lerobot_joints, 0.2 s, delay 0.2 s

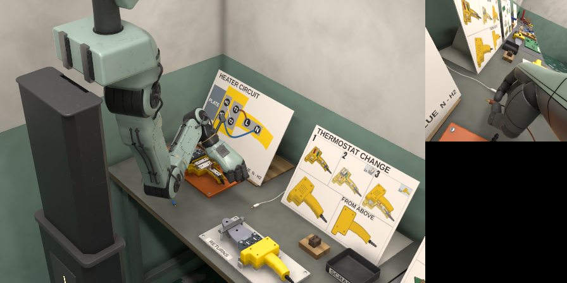R joints -32 16 82 -42 -107 119, 570 125 73, 25 -5 -97, -5 -100 4, 0, tips 22 45 129, 25 67 131, 8 54 77, -14 51 69. Torso joints 739. Camera -674 -1139 1396, 56 62 -55, 74 -67 -1
{"j1.pos": -31.8, "j2.pos": 16.3, "j3.pos": 82.0, "j4.pos": -41.9, "j5.pos": -107.4, "j6.pos": 119.3, "grip.pos": 0, "thumb_x.pos": 22.4, "thumb_y.pos": 44.5, "thumb_z.pos": 128.5, "index_x.pos": 24.9, "index_y.pos": 66.5, "index_z.pos": 130.8, "middle_x.pos": 8.2, "middle_y.pos": 53.6, "middle_z.pos": 77.1, "ring_x.pos": -13.9, "ring_y.pos": 51.1, "ring_z.pos": 68.5, "t1.pos": 738.7}

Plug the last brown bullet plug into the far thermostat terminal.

{"j1.pos": -35.5, "j2.pos": 21.5, "j3.pos": 79.6, "j4.pos": -47.5, "j5.pos": -107.5, "j6.pos": 102.0, "grip.pos": 0, "thumb_x.pos": 23.3, "thumb_y.pos": 47.5, "thumb_z.pos": 127.5, "index_x.pos": 25.6, "index_y.pos": 62.4, "index_z.pos": 128.8, "middle_x.pos": 8.2, "middle_y.pos": 54.1, "middle_z.pos": 75.7, "ring_x.pos": -13.9, "ring_y.pos": 51.2, "ring_z.pos": 68.4, "t1.pos": 738.7}
